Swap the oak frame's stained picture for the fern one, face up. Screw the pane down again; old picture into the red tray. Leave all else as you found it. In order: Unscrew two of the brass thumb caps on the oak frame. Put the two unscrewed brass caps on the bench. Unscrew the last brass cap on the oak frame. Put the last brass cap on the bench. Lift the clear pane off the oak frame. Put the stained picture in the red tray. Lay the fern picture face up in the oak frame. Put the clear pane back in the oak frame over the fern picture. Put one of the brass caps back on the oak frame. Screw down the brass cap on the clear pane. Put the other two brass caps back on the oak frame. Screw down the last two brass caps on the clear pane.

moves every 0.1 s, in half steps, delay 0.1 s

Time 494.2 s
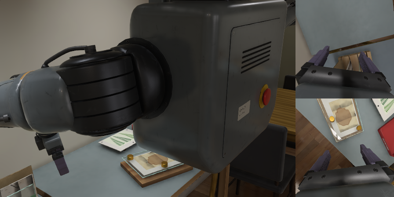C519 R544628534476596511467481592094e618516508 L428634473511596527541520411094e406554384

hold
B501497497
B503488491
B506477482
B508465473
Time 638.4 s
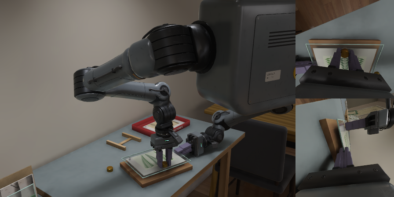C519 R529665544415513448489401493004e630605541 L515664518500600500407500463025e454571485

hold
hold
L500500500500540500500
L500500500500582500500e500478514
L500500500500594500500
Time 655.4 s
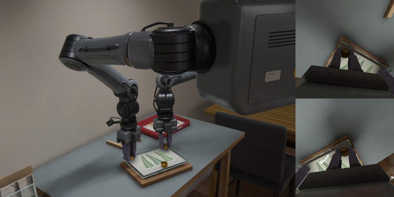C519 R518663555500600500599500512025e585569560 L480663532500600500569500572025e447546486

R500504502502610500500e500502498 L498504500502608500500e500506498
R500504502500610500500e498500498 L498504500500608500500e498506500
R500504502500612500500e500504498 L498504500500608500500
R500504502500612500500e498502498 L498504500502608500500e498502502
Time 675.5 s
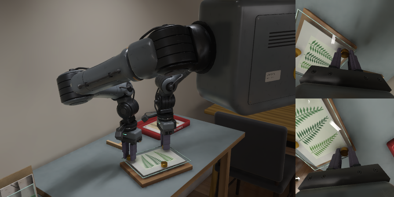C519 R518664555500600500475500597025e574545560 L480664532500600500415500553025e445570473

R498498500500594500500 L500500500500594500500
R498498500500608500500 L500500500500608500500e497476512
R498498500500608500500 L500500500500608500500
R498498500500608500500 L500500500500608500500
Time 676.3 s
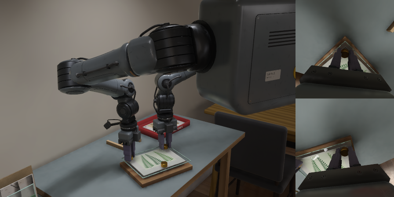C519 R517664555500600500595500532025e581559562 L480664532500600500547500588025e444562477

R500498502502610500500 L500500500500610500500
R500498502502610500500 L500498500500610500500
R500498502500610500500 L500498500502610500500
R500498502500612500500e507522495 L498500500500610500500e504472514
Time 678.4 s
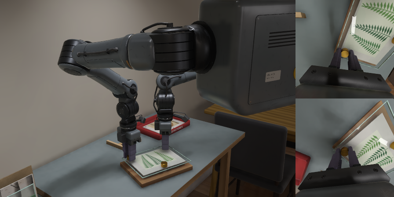C519 R518664555500600500495500400025e586569560 L480664532500600500565500424025e446549484

hold
hold
R498500500500500500518 L500498502500502500518
hold
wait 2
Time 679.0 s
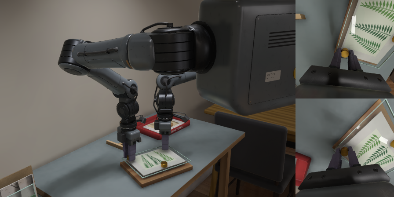C519 R518664555500600500493500400025e586570560 L480664532500600500564500423025e446549485

hold
R500500500
L500500498
R500494500 L500494498
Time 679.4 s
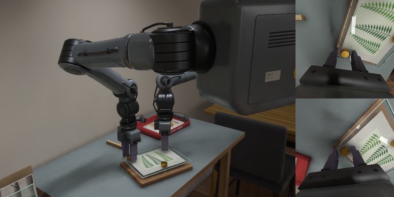C519 R517664555500600500493500400043e585570560 L480663532500600500563500423043e446549485

R500486500e497482506 L500486500
R500474500e502464514 L498474500
R500462502500498502517e502460518 L496464500502498500517
R504456504503494506500e515456524 L494456499506494501500
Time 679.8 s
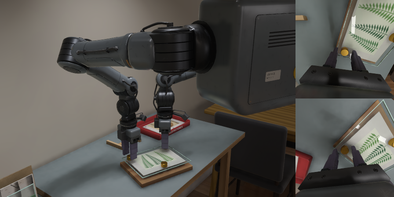C519 R518660555500600500493500400043e585566562 L480660532500600500563500423043e445547484

R509454507507490509500e526452529 L490452497510490503500
R513452511510486513500e540458532 L485452496517486504500
R514452513512482517500 L479452494521482506500
R516450514514480518500 L477450495523480505500
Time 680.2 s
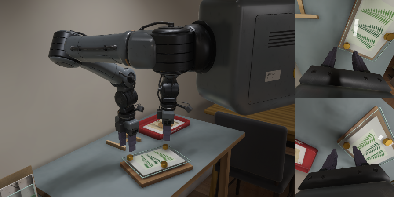C519 R519650557493600505500505400057e591556568 L478650532498600508569507428057e440541477

R516450514514480520500 L477450495525480505500
R516452512514480518500 L477454495523480503500e478476448
R513458511514482515500e552486514 L479458496520482502500e483482454
R509468509511488511500e541498509 L484468498516488502500
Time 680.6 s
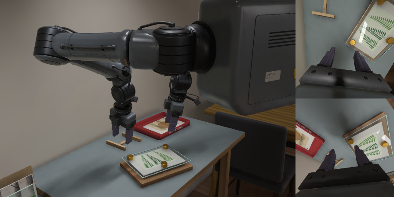C519 R523639560477596514514517402060e605550573 L473639530492596525578522442060e434536465

R507482505507492507500e527498505 L492482497510492501500
R504492504 L498492498
hold
R498500500
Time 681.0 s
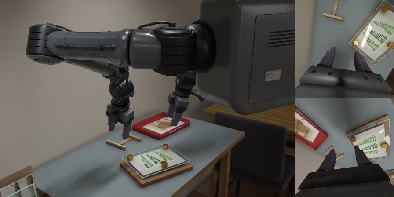C519 R524634561471594517519524405060e611549575 L470634530489594532582527449060e432535459

hold
hold
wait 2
L500502500
hold
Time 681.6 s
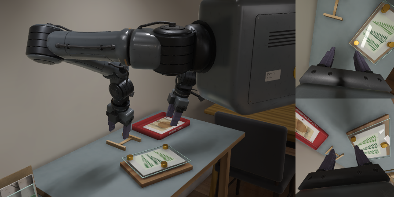C519 R524634561471594517519524405060e611549575 L470634530489594532582527449060e432535459

hold
hold
hold
hold
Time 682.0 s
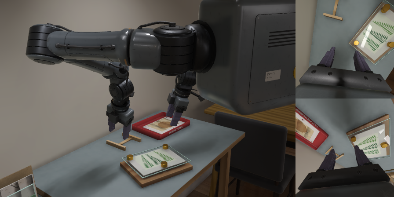C519 R524634561471594517519523405060e611549575 L470635530489594532582527449060e432535459

hold
hold
hold
hold
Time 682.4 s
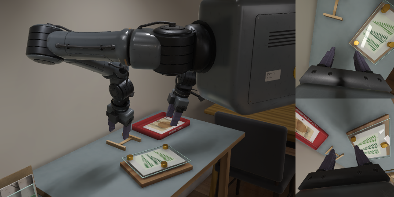C519 R524634561471594517519523405060e611549575 L470635530489594532582527449060e432535459

done
